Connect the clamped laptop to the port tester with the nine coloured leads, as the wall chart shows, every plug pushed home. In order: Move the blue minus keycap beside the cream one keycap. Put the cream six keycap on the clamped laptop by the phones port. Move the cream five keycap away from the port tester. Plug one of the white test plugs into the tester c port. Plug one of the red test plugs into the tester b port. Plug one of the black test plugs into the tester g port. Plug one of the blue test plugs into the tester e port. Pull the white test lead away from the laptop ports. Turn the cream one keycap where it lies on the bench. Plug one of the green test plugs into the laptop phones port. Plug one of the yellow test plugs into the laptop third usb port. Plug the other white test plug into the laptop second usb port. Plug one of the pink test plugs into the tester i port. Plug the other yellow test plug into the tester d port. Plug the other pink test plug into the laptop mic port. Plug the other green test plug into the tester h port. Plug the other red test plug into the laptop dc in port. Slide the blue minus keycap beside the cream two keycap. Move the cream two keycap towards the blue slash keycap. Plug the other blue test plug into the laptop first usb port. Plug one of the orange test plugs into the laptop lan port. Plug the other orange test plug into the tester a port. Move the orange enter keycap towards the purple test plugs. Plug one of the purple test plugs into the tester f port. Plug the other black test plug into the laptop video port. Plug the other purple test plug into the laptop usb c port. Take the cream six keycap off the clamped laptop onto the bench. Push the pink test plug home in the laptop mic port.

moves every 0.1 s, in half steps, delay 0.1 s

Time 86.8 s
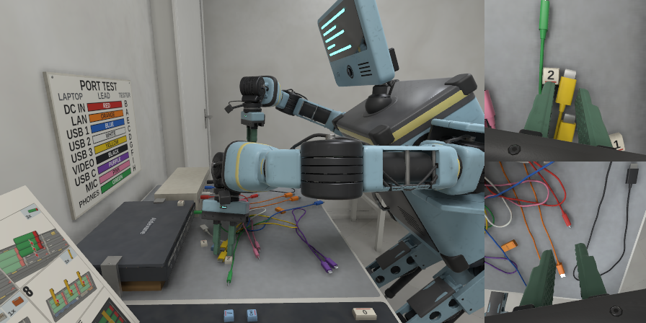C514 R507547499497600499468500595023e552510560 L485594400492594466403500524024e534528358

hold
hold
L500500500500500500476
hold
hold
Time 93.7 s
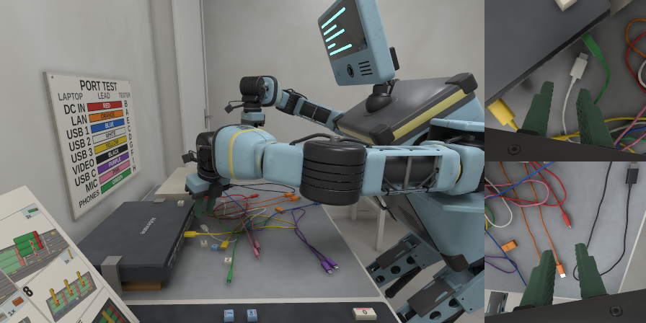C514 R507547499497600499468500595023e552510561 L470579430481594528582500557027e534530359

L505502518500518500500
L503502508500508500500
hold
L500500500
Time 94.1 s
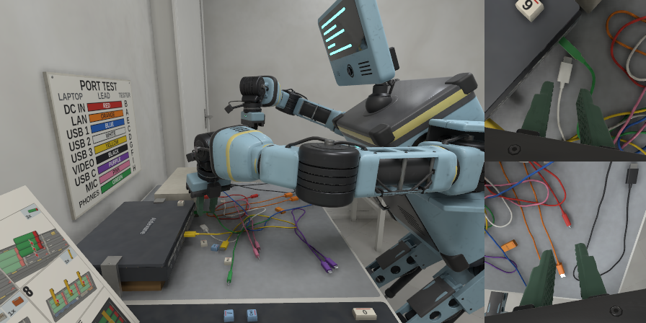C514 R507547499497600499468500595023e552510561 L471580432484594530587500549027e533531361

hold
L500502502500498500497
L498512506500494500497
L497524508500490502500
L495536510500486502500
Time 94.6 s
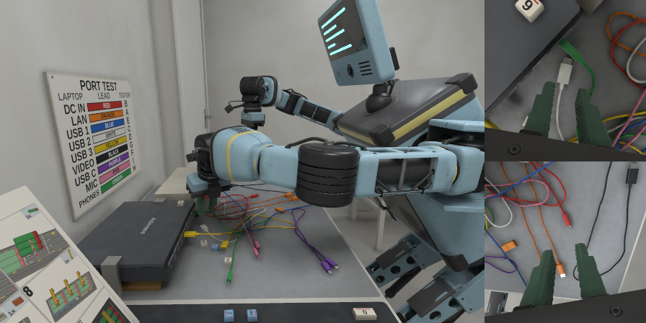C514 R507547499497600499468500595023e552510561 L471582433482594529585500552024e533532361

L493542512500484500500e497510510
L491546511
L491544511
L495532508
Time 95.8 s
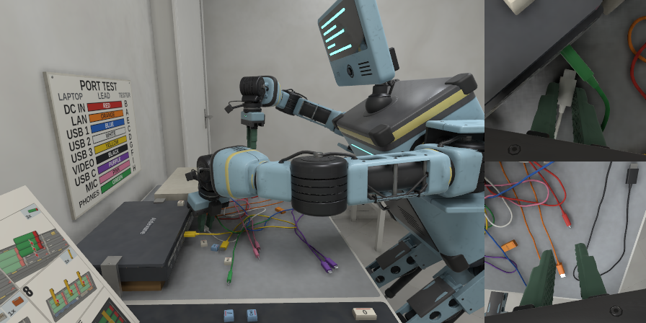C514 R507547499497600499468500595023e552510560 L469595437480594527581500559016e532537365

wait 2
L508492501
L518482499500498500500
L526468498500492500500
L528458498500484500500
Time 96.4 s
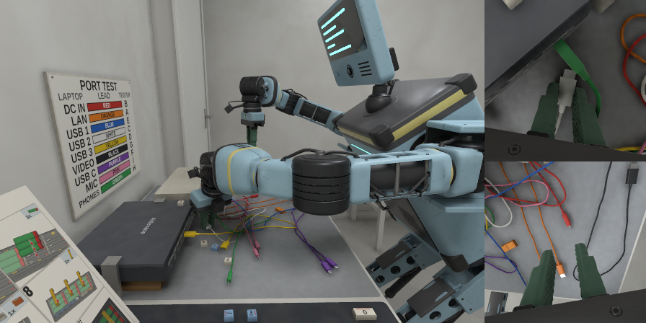C514 R507547499497600499468500595023e552510561 L472591436479594527579500561016e532535363

L518450497500476500500e505462490
L509448493500468500500e504456496
L502456476500464500500e507468488
L497468458500464500500e509480479
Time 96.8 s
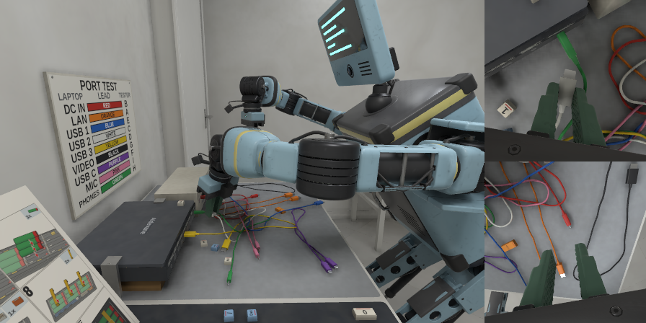C514 R507547499497600499468500595023e552510561 L475580434473594521563501578016e534527360

L494482447500464500500e512484473
L492492441500464500500
L494498441498464498500
L494500439498462498500
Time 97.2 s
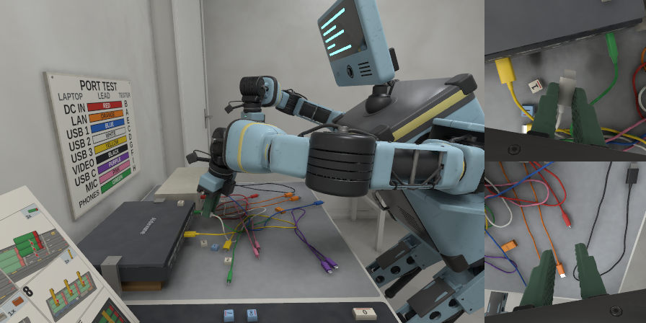C514 R507547499497600499468500595023e552510560 L473578422469594513539500592016e537524354

L494500441500464500500
L494500441500464502500
L492504441498464500500e513492479
L490510445498466500500
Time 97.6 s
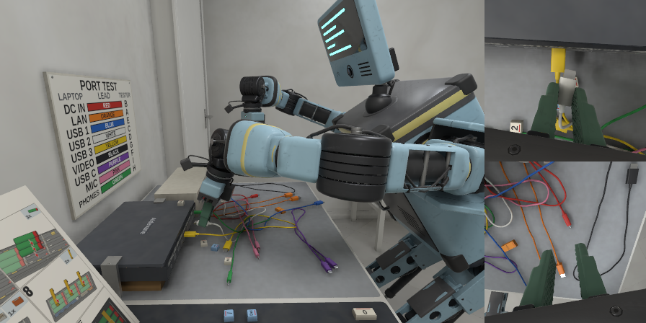C514 R507547499497600499468500595023e552510560 L472578408467594503512501599016e540523348

L487518457500478500500
L484526471
R500500500 L485522485
L490516495
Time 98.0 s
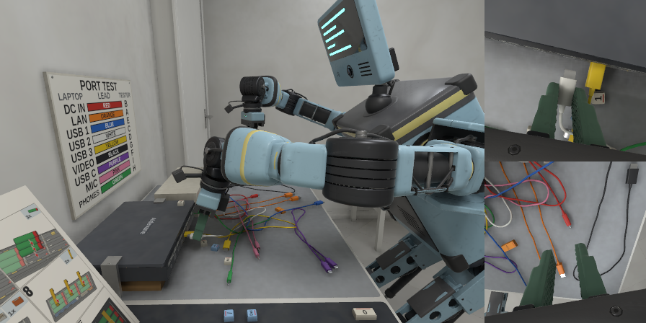C514 R507547499497600499468500595023e552510560 L469583402467594500502501600016e540526346

L496508502
hold
L500500500
hold
hold
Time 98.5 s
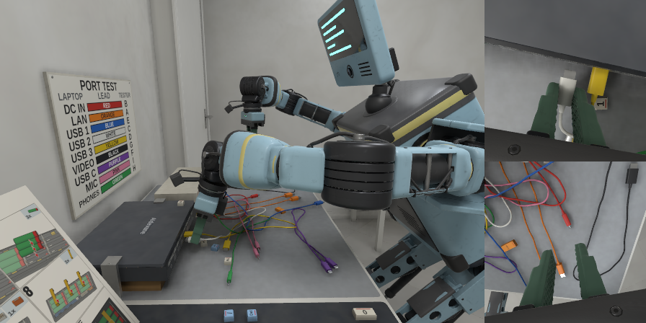C514 R507547499497600499468500595023e552510561 L468584402466594500502501600016e540526347

L498500500
L494502500502500498500
L494504500504502496500
L494504498
L492502497502500498500
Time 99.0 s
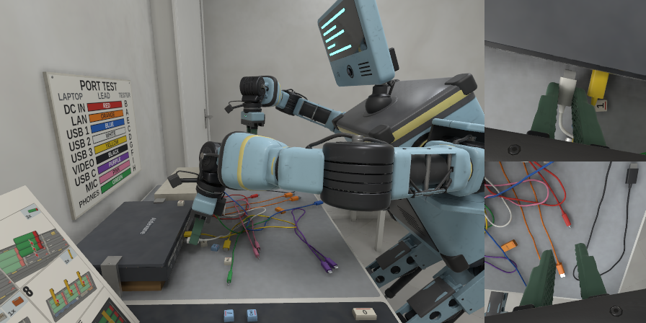C514 R507547499497600499468500595023e552510561 L467584401468595502503499600016e540527347

L490500501
L488500501
L486502501
L486502499
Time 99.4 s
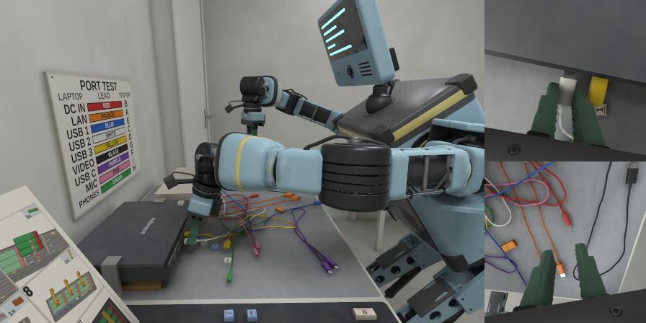C514 R507547499497600499468500595023e552510561 L465584401469595503503498600016e539528349

L482502499
L480502501
L478502500
hold
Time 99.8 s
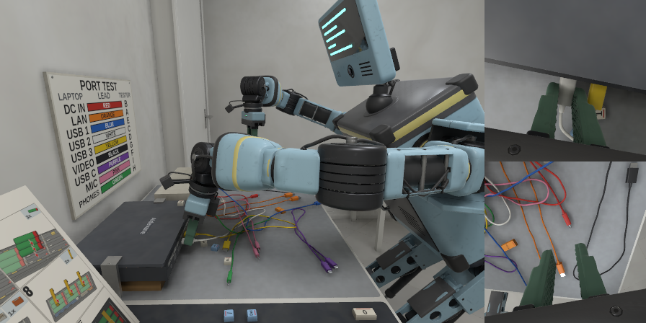C514 R507547499497600499468500595023e552510560 L464584401470595502503498600016e538528350

L484502499
hold
hold
L490502499
L496502500500500506510
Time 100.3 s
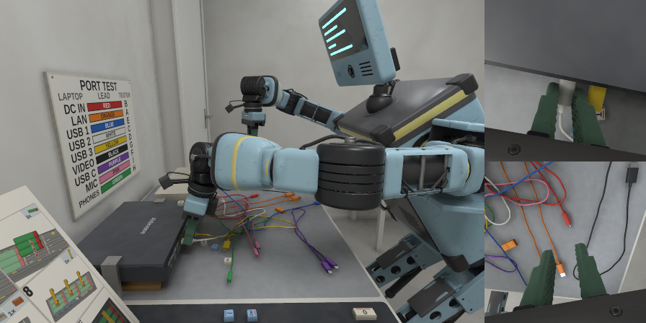C514 R507547499497600499468500595023e552510561 L464584401470595502503498600016e538528350

L496502500500500504507
hold
hold
R501500508 L502496500
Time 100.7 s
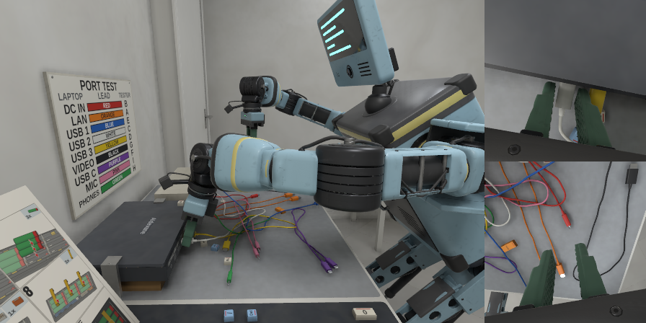C514 R507547499497600499468500595023e551510561 L463585402469595502503498600023e538528350

R501500542 L500482500e502484500
R500500580 L504470500
R502500592e542510553 L526468502
R503500578 L544476499
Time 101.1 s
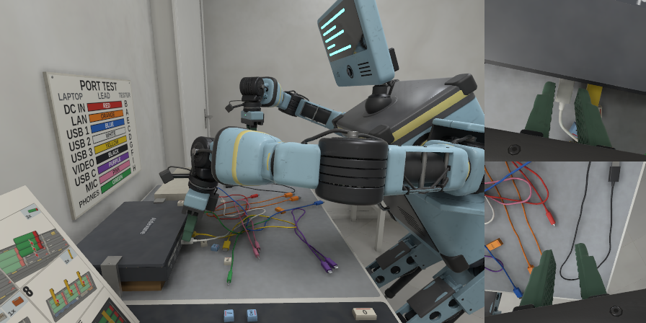C514 R507548513497600499468500595023e558512569 L466579402468595502503499600023e539525348

R501498542 L530486498
R499500514 L510498499
hold
hold
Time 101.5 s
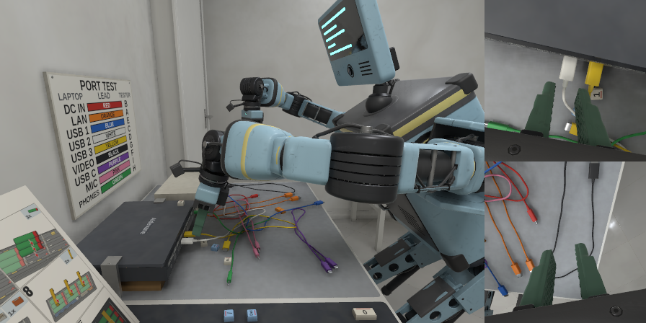C514 R507547519497600499468500595023e561513572 L470578401468595502503499600023e541523345

hold
B500498500
L500500500 B500493500
B500488500
B501484500
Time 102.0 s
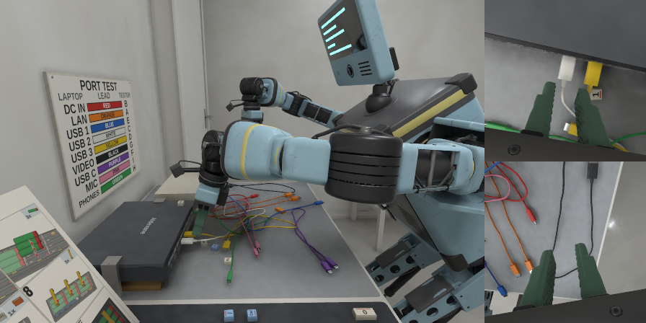C514 R507547520497600499468500595023e561513575 L470578403468595502503498600023e541524348

B501480500
B501475500
B501472500
B501469500
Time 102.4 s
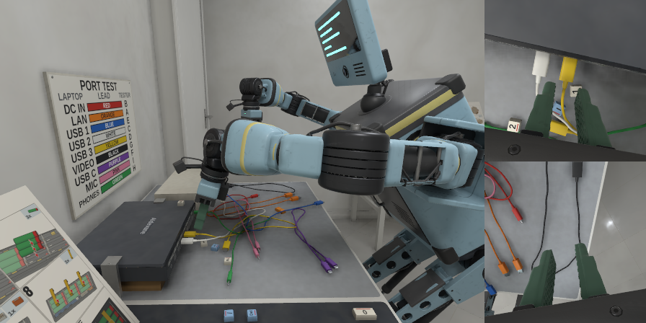C514 R507547530497600499468500595023e560513585 L470578413468595502503498600023e541523359

B502467500
B502466500
B502465500
B501464500
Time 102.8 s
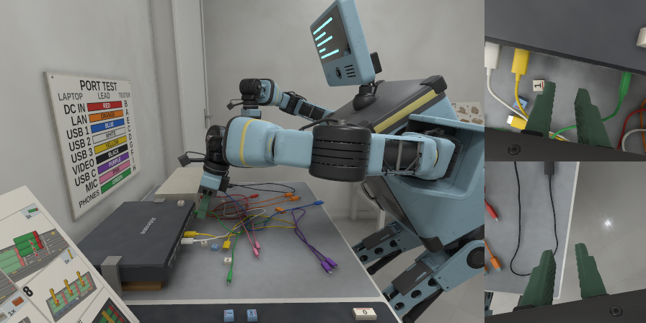C514 R507547545497600499468500595023e560513601 L469578428468595502503498600023e540523374

B501463500
B502464500
B502466500
B501468500
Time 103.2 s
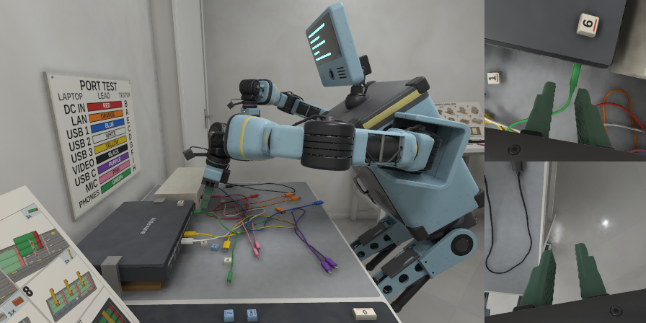C514 R506547562497600499468500595023e560513617 L469578444468595502503499600023e540523390

R500500498 B501471500
B501474500
B501477500
B501481500
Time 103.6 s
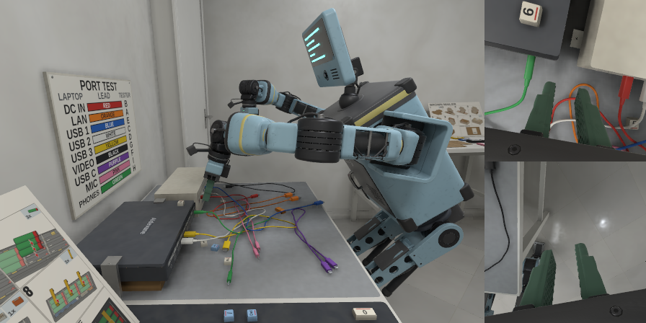C514 R506547574497600499468500595023e560513628 L469578457468595502503499600023e540523402

B501486500
B501490500
B500495500
hold
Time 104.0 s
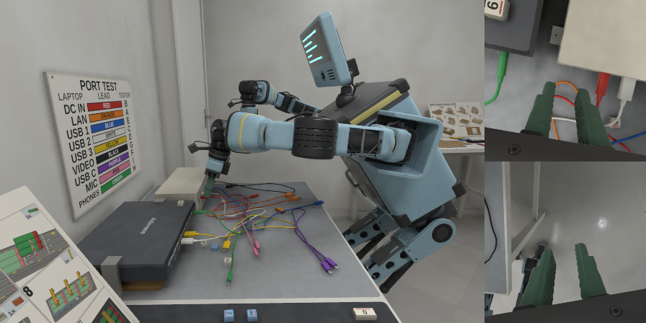C514 R506547580497600499468500595023e559513633 L468578462468595502503499600023e540523407

hold
hold
hold
hold
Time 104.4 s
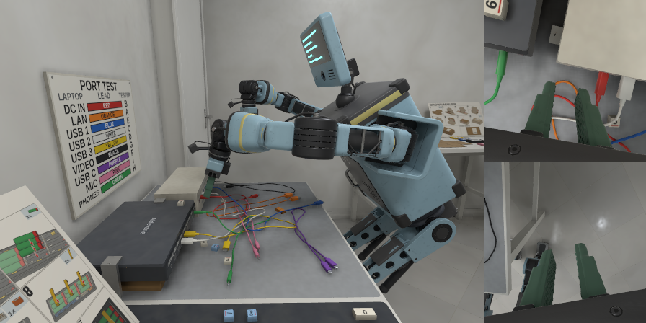C514 R506547580497600499468500595023e559513633 L469578462468595502503498600023e540523406

hold
hold
L509500483500486500500
L520502465500468500500
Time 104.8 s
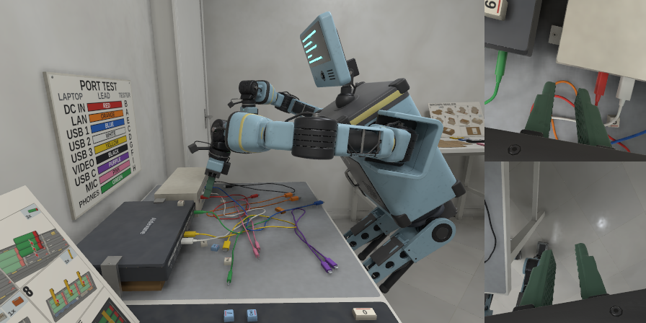C514 R506547580497600499468500595023e559513633 L469578461468595501498499600023e540523406

L532502444500450502500
L539502431500436502496
L543502423500430500500e529490464
L545502423498430500500e526488470
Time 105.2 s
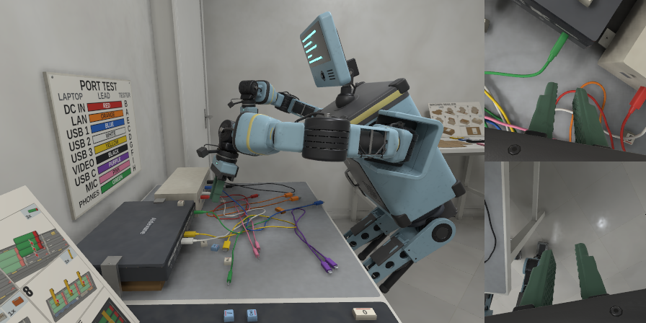C514 R506547580497600499468500595023e559513633 L477578447470595487455498589019e546522398

L547502425498430500500
L547502425498430500500
L547502425498430500500
L547504425498430500500e526500474
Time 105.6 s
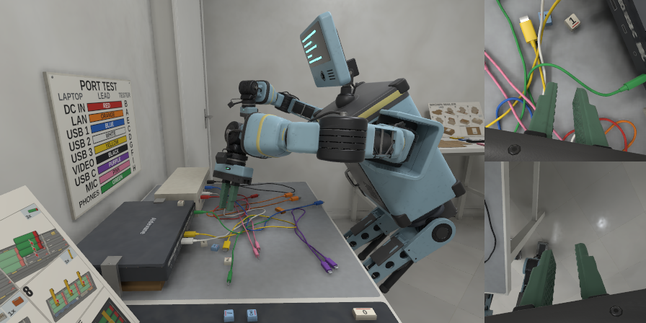C514 R506547580497600499468500595023e559513633 L488579430482594472416499554019e552523391

L549504427500430500500e530498472
L549500431500432500500
L545502435498436498500
L538502442498442498500
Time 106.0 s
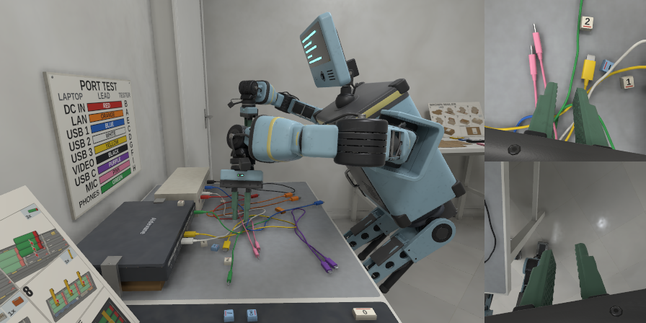C514 R506547580497600499468500595023e559513633 L499579414498594467400500504019e559523384

L531502456498456500500
L522500469500470500500
L511500485500484500500
hold
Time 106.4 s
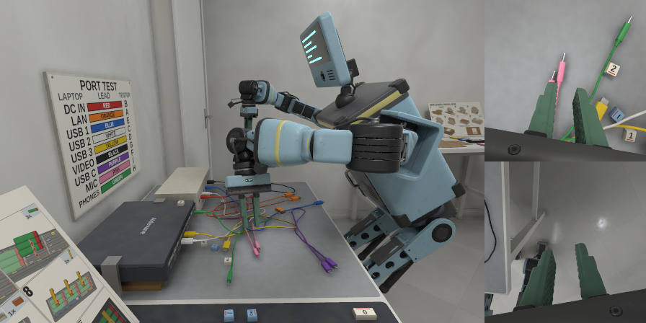C514 R506547580497600499468500595023e559513633 L504579407507594467402500479019e562525381

L500500500
hold
L500502498
L505506490
L507512480500498498500
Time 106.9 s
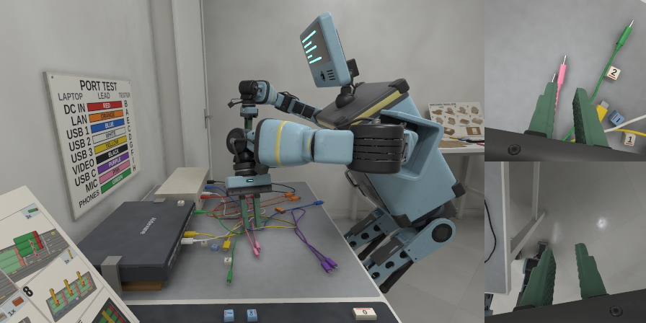C514 R506547580497600499468500595023e559513633 L504580406507594467402500479019e563525381

L510520473
L510528471500498500500
L508536476e513508491
L505542484
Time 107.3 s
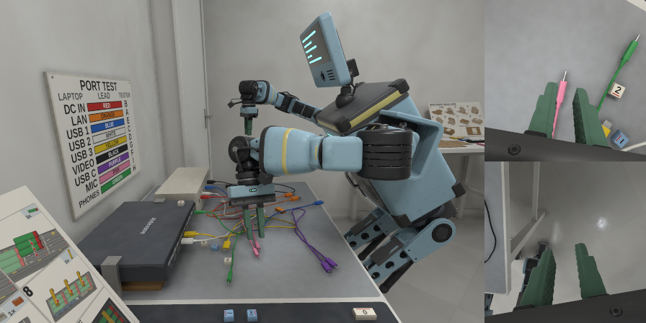C514 R506547580497600499468500595023e559513633 L506586400508594467402500478019e566527378

L503538490
L503534492
L502526494
L502516496
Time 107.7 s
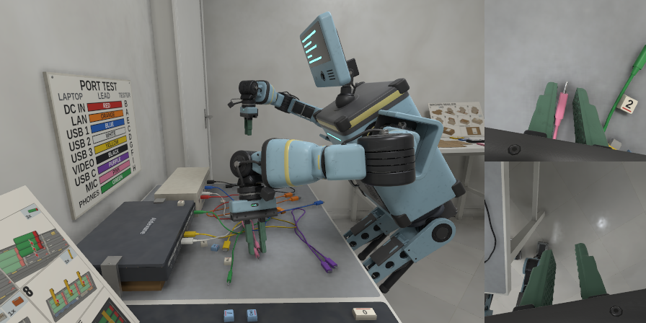C514 R506547580497600499468500595023e559513633 L506594399508594467402500478019e567530378

L500506502
L497502508
L495502514
L497502518
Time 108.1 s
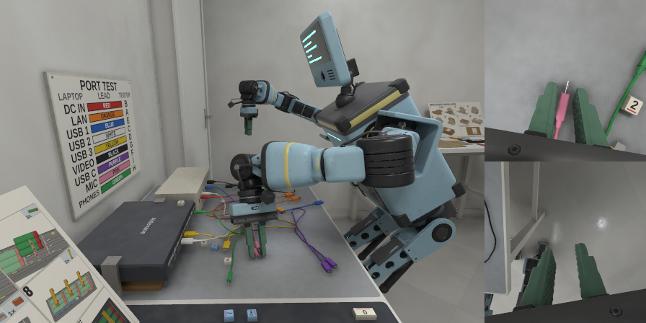C514 R506547580497600499468500595023e559513633 L506595400508594467402500478019e566530378

L497500516
L497500512
L498500506
hold
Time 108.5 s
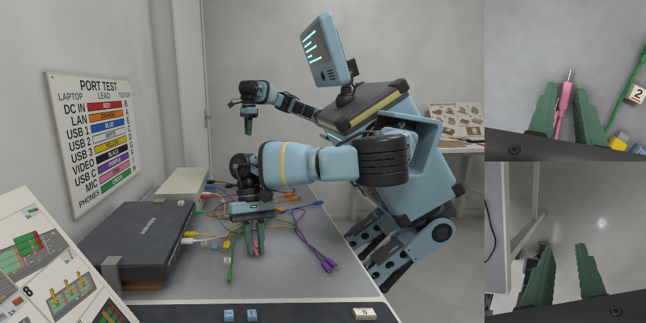C514 R506547580497600499468500595023e559513633 L506595403508594467402500478019e564530379

hold
L500500500500500500481
hold
hold
hold
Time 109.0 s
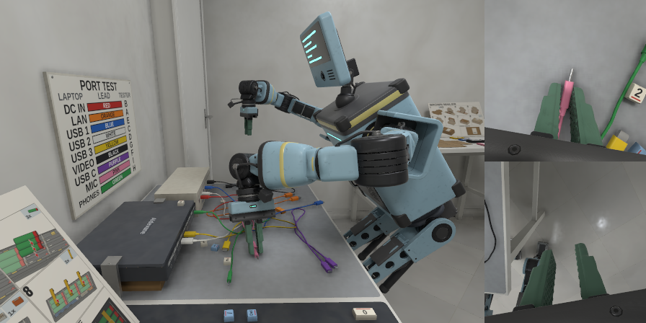C514 R506547580497600499468500595023e559513633 L505595403508594467402500478011e564530379

hold
hold
hold
hold
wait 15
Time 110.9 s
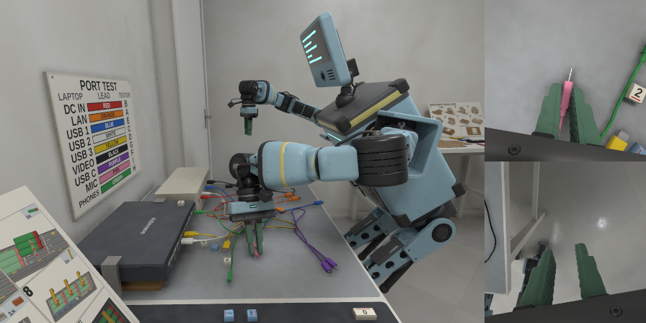C514 R506547580497600499468500595023e559513633 L505595403508594467402500478011e564530379

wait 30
L500500500500500500510
L500500500500500500508
hold
hold
hold
hold
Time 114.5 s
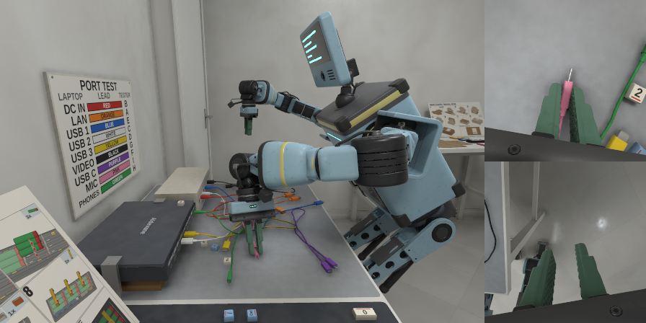C514 R506547580497600499468500595023e559513633 L505595403508594467402500478019e564530379

L500496502
L500488504
L497476508
L497464512
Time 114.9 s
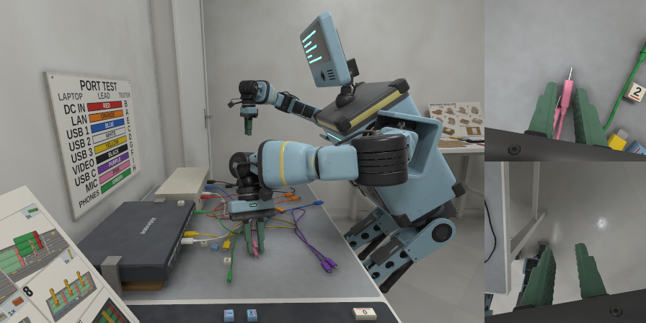C514 R506547580497600499468500595023e559513633 L505593403508594467402500478019e564529379

L497456516e491478509
L497452516
L497454514
L497468510
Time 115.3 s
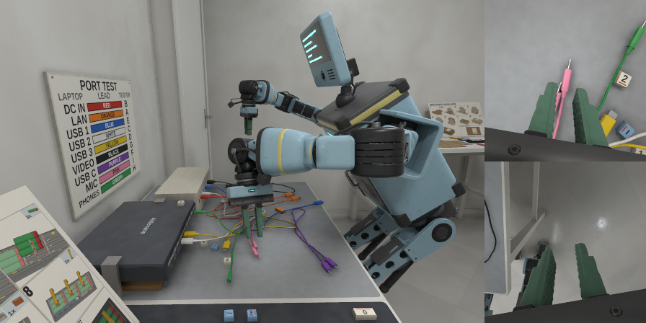C514 R506547580497600499468500595023e559513633 L505583407508594467402500478019e563525381

L498480506
L498490502
hold
hold
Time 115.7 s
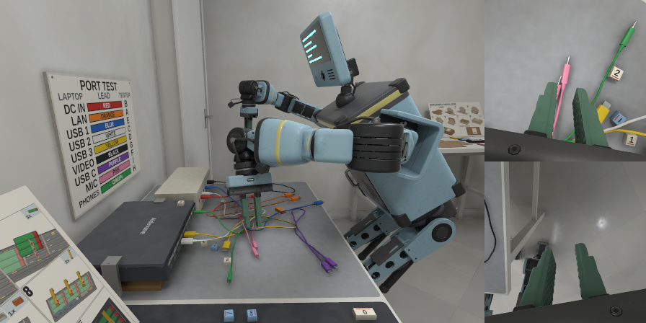C514 R506547580497600499468500595023e559513633 L504579408508594467402500478019e562524381

L500500500500514500500
L498500500502530500500
L498500500504548500500
L498500500504560498500
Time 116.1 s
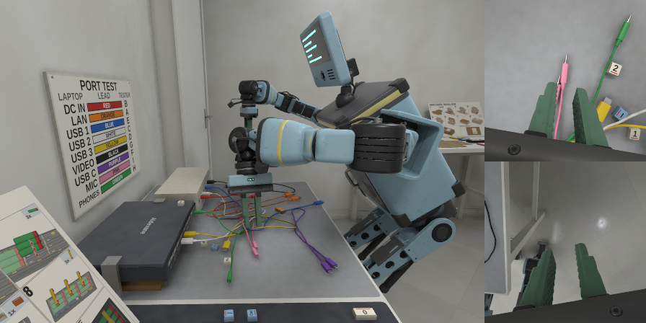C514 R506547580497600499468500595023e559513633 L504579408502594467400500494019e565525379

L496500502504566498500e529498482
L496500502506566498500
L498500502506566496500
L498500502504568496500
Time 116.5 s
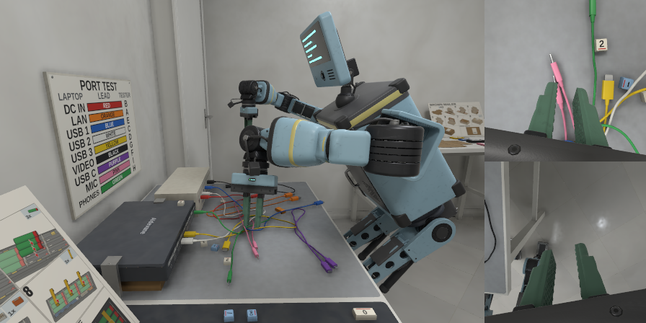C514 R506547580497600499468500595023e559513633 L503579408488596473410500543019e572526375

L498500504504568496500
L500500504504566496500
L500500502504566494500
L500500504502568494500e521502491
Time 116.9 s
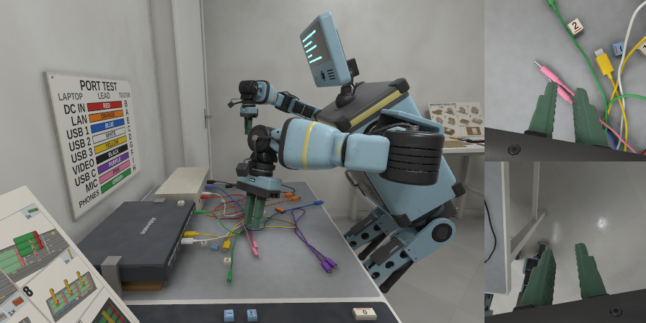C514 R506547580497600499468500595023e559513633 L503579409480597485442501582019e577528372

L502500504502568494500
L502498504502566494500
L502500502500566494500
L504500502500568494500
